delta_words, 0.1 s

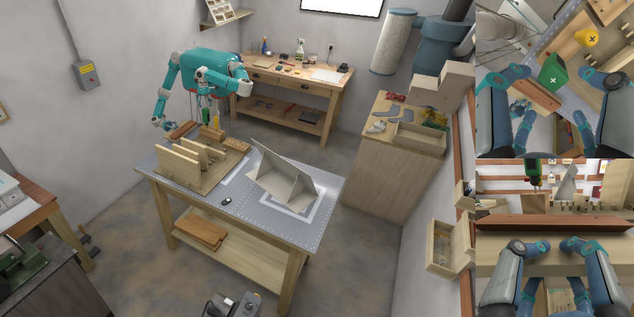R -473 1144 1749, 86 0 -51, -36 71 -60, 22, tips 0 -17 122, 17 0 122, 0 18 123, -18 0 123. L -225 878 1672, 0 100 1, 85 0 -53, 79, tips 0 46 123, 46 0 123, 0 -46 123, -46 0 123. Base. Camera 2123, 0 63 77, 100 0 0

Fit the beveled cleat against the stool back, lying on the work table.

R right 1 down 3 near 1 tipright 1 close 15t499522487i464506470m497456454r542504457 L right 0 open 1t500500500i500500500m500500500r500500500
